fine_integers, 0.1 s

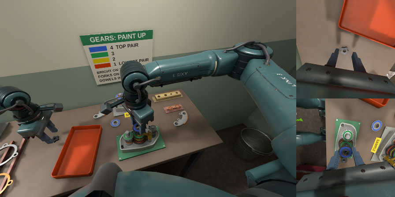R 360 -58 120, 0 0 -100, 93 37 0, 38. L 468 285 39, 0 0 -100, -100 9 0, 41. Base. Camera 109 -22 495, 70 -20 -69, -27 -96 0
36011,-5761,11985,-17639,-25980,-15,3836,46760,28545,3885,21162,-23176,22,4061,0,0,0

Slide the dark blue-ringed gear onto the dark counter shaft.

36001,-5804,12032,-17636,-25984,-14,25,46755,28513,3282,21174,-23209,43,4061,-1,1,0
